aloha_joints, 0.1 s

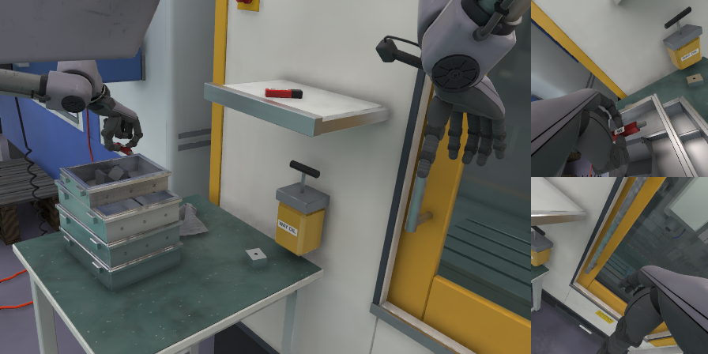R joints -43 128 136 13 -40 119, 445 -292 456, 0 0 -100, 100 0 0, 96, tips 15 -12 123, 26 105 124, 5 106 125, -16 106 122, -40 102 103. L joints -38 45 126 4 -55 50, 325 423 285, 0 5 -100, -97 -25 -1, 4, tips 15 -31 109, 22 -57 110, 5 -44 67, -12 -41 59, -27 -39 54. Torso joints 663. Base. Camera -179 -545 661, 67 64 -37, 71 -70 8
[-0.662, 0.781, 2.200, 0.063, -0.961, 0.881, 0.04, 0.015, -0.031, 0.109, 0.022, -0.057, 0.110, 0.005, -0.044, 0.067, -0.012, -0.041, 0.059, -0.027, -0.039, 0.054, -0.746, 2.230, 2.365, 0.221, -0.694, 2.069, 1.00, 0.015, -0.012, 0.123, 0.026, 0.105, 0.124, 0.005, 0.106, 0.125, -0.016, 0.106, 0.122, -0.040, 0.102, 0.103, 0.663, 0.000, 0.000, 0.000]

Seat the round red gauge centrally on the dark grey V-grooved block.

[-0.814, 0.918, 2.175, -0.009, -0.819, 1.073, 0.00, 0.016, -0.036, 0.107, 0.022, -0.053, 0.108, 0.005, -0.044, 0.068, -0.011, -0.041, 0.059, -0.027, -0.039, 0.054, -0.745, 2.231, 2.365, 0.224, -0.696, 2.066, 1.00, 0.015, -0.012, 0.123, 0.026, 0.105, 0.124, 0.005, 0.106, 0.125, -0.016, 0.106, 0.122, -0.040, 0.102, 0.103, 0.663, 0.000, 0.000, 0.000]
